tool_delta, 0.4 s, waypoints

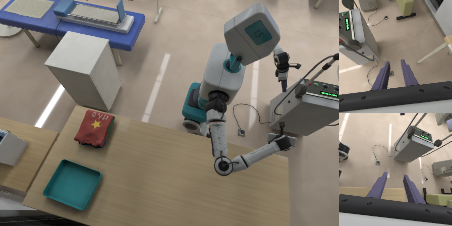R 680 1071 404, 47 77 44, 88 -34 -34, 51. L 834 1110 771, 46 84 -28, -40 -8 -91, 34. Base. Camera 2100, 2 89 46, 100 -2 0

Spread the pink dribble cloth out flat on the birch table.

R499500499 L501501501500500500501 B513499445
